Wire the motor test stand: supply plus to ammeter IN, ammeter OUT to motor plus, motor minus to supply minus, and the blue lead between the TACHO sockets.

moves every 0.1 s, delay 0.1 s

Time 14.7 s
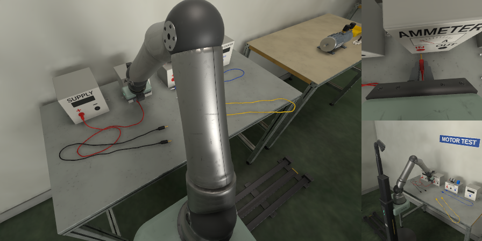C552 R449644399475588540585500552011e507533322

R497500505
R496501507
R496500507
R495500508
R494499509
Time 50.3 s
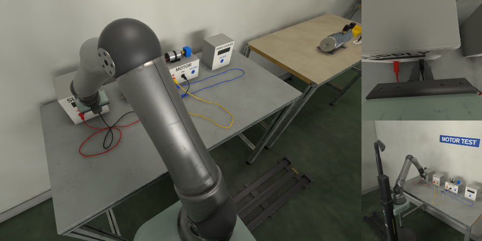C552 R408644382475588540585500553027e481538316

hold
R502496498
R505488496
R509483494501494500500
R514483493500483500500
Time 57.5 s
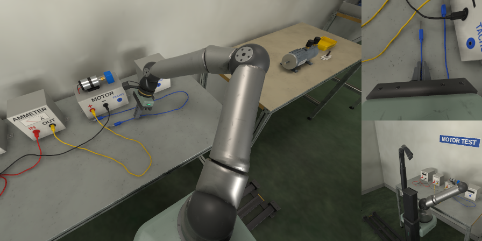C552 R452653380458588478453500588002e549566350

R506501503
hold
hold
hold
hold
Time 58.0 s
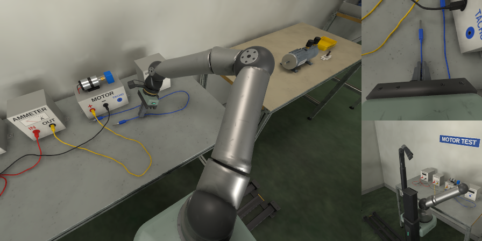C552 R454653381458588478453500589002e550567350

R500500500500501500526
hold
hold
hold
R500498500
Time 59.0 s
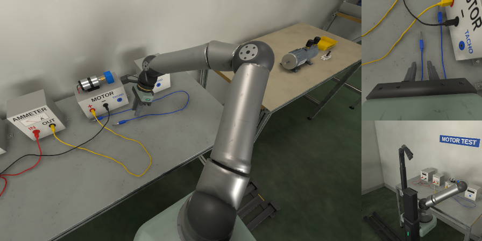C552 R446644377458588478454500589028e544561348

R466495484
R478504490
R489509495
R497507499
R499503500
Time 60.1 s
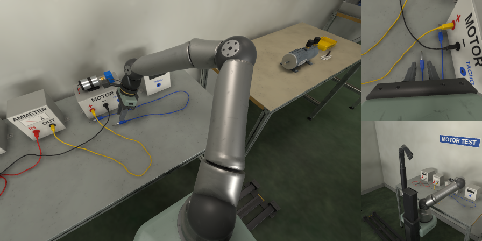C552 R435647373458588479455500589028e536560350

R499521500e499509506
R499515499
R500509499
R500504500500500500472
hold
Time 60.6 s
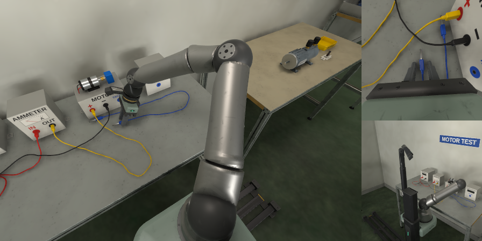C552 R435654372457588480457500590023e535564352

hold
hold
R500498500
R500489500
R503479502500502500500
R513473510500511500500
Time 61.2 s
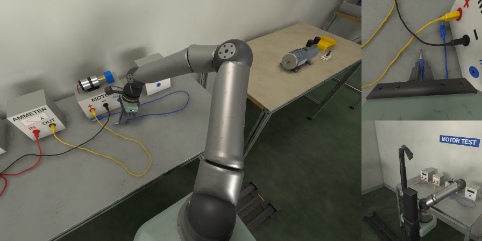C552 R435651372457588480458500591011e536561350

R523472518500520500500
R529479522500527500500
R531488525499531500500
R532491526499532500500
R533492526500533499500
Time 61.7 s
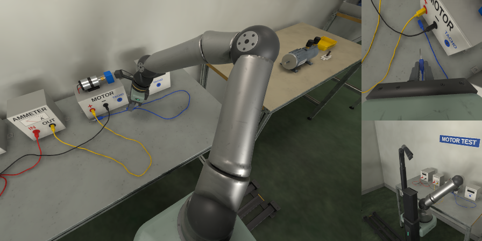C552 R449640384452588500502501600011e543546335

R533495526500533499500
R533498526500533499500
R535501526500533500500
R535503525501532500500
R537505526500531499500
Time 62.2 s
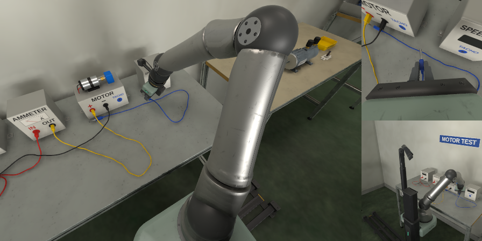C552 R467638398462588528561501580011e535534323

R536505528500528499500
R527509528500519499500
R515513526500509500500
R504512520500503500500
R498507512
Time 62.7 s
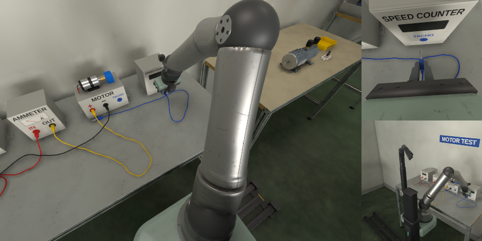C552 R481643412474588539585501553011e529536327

R496503505
R498501502
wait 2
R500500500
R500500501
R498500504
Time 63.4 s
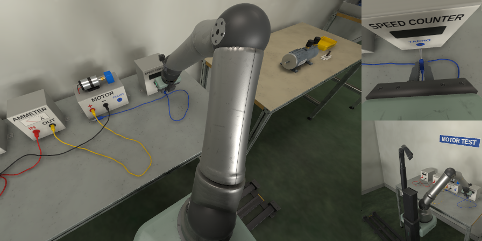C552 R480645415475588539585501553011e528537328

R496500507
R495500508
R495500508
R495500508
R492501513
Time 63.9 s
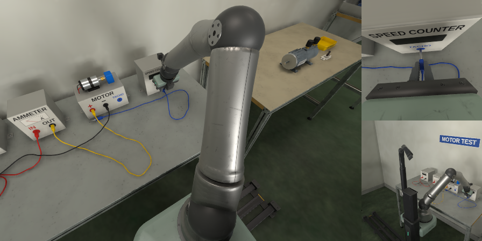C552 R478644418475589539585501553011e526539331

R490502515
R493501511
R491502513501500500500
R490502516503500501500
R491501514
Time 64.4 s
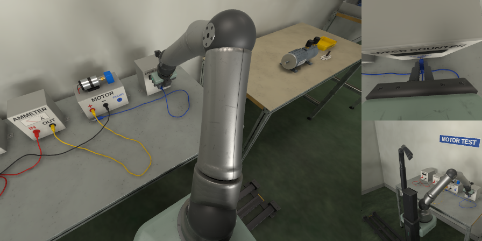C552 R475644424475589539585500553011e524541335

hold
hold
R498501503501500501500e504501501
R501501499e505499499
R501501498e503499499
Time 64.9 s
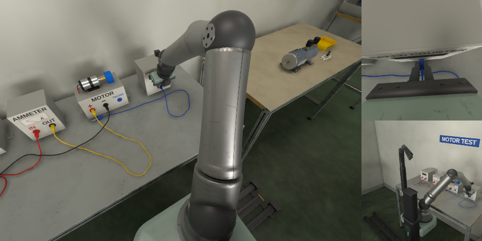C552 R475644423475588540585501553011e525541334

R501501498500500500500
hold
hold
R501501498499500499521
hold
hold
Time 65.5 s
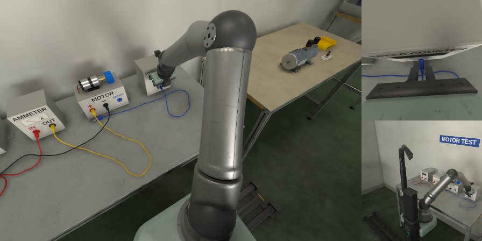C552 R475645423475588540585500553032e525541334

hold
R502496496
R505490491
R502482482500496500500
R495476472500489500500
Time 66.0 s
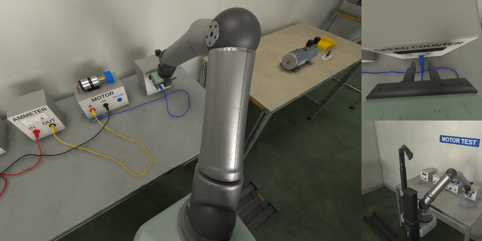C552 R476641419474588539584500555032e527538330

R485475467500481500500
R477478468500473501500
R472482471500469501500
R471483473500468500500
R468483475499467500500
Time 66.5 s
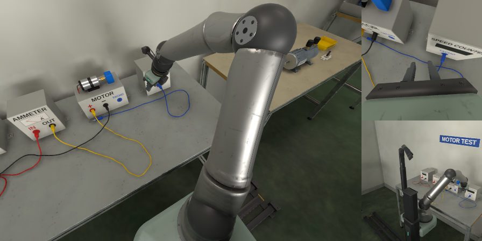C552 R464629402459588523548500588032e539537325

R466485479499467500500
R465487482500469501500e506522525
R464488484500470501500
R466492488500474501500
R468499493500482500500
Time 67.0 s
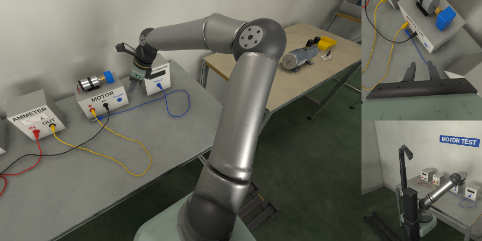C552 R445622392453588496493500600032e540547338

R476504498500490500500
R485507502
R494507504
hold
hold
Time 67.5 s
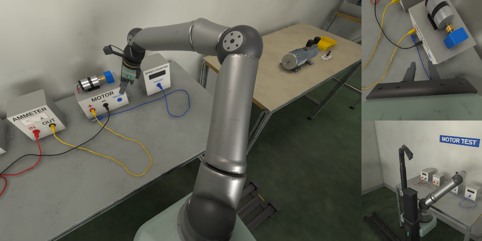C552 R438624393453588492484500599032e535551343

hold
hold
R500501500
R500505500e500506501
R500513500e500514501
R500520500e500520501
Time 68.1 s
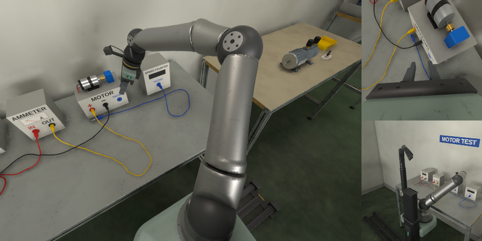C552 R438625393453588492484500599032e535552343

R500523500e499521501
R500522500e499520500
R499516500e500519499
R500508500e500512499
hold
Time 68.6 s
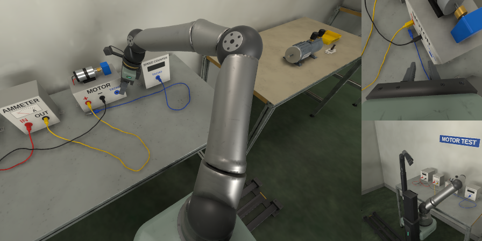C552 R438624393453588492484500599032e535551343

hold
hold
hold
R499512499
R499524500
R500532500
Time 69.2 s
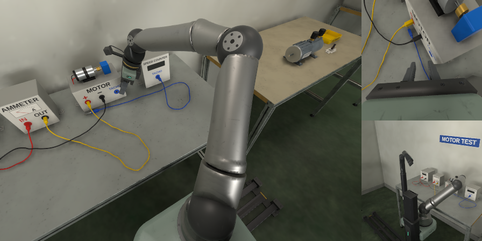C552 R438628392453588492484500599032e534553345

R501533500
R500526500
R500518500
R500509500
R500504500
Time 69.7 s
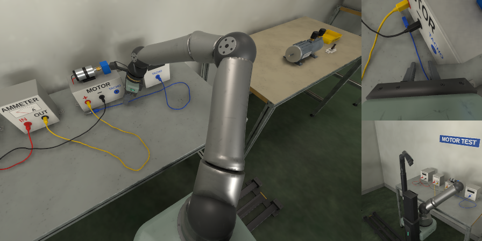C552 R438641392453588492484500599032e534557348

hold
hold
R500500500500500500468
hold
hold
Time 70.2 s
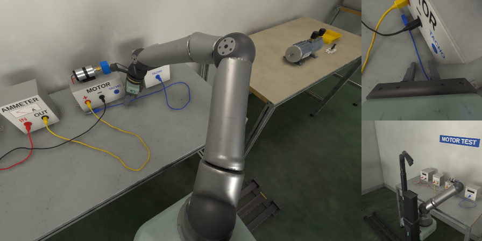C552 R438642392453588492484500599006e534558348

hold
R502500500
R511497497
R523494493
R536495490500503500500
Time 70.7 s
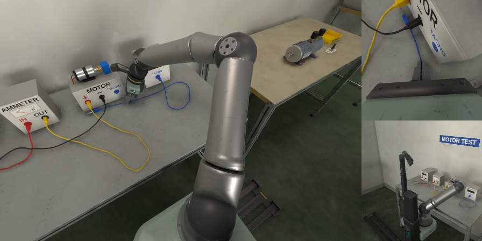C552 R441641391453588492484500599002e538556346

R543498489500505500500
R546500488499508500500
R546500488499509500500
R544501488500509500500e529487472
R539502489500508500500e525490475
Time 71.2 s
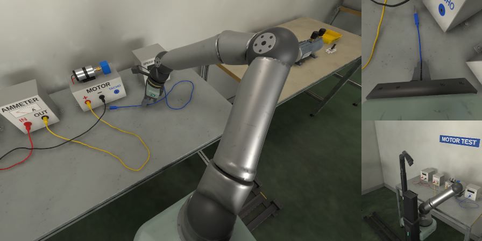C552 R465640385452588498497500600002e555547331

R529502492e517495483
R518502495e511499490
R509502498e505500496
Re502500499
hold
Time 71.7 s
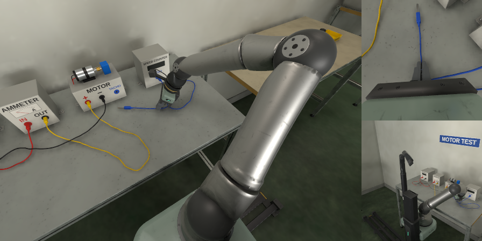C552 R476641382452588501502500600002e560546326

R500500500
hold
hold
R500500500500501500527
hold
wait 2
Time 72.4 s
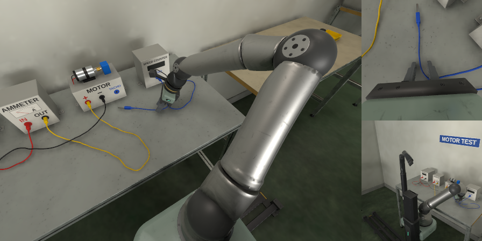C552 R476641382452588501503500600029e560546326

R499495500
R496485500
R484478500
R465477501
R451481502
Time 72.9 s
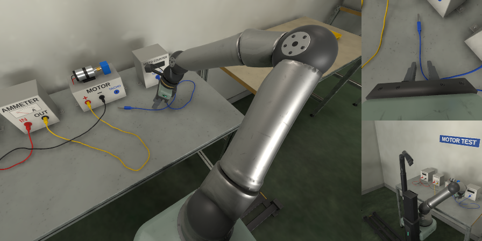C552 R468633382452588501503500600029e555543325

R445485502
R449492501
R457499501
R470505501
R484509501
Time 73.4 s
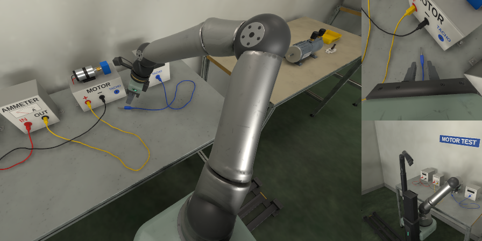C552 R444630383453588501503501600029e538542333

R494509500500500500500
R498505500
hold
hold
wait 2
R500511500500501500500
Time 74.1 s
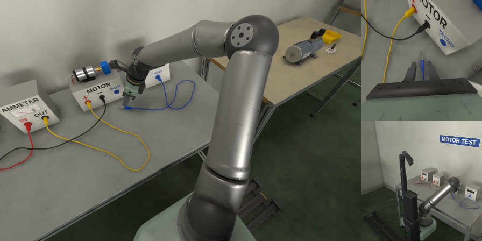C552 R442633383453588501503501600029e537543334

R500521500500502500500
R500522500
R500516500e500507508
R500509500e501505505
R500503500500500500472
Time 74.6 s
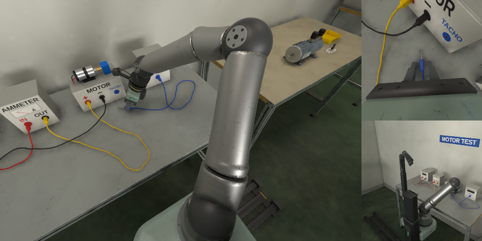C552 R442642383453588502505501600029e536546338

hold
hold
hold
R499499500
R499490500500502500500
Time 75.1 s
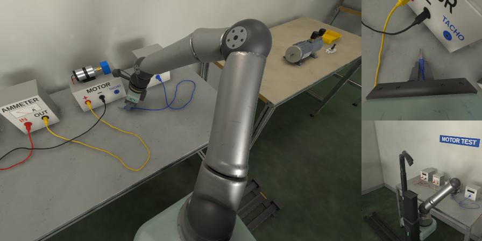C552 R442642383453588502505501600011e536546338

R500481500500506500500
R500479501500516500500
R499482502500527500500
R498484500500532499500
R497486499500533499500
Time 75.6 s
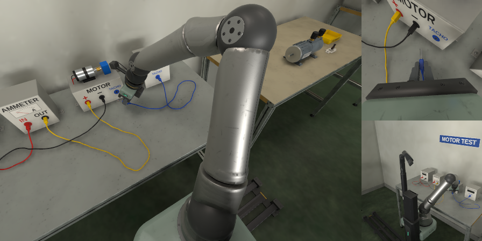C552 R441632384457588518540501592011e527533323

R494490499500533499500
R492495500500531500500
R492500503501527500500
R494504506500522500500
R493506508500515500500
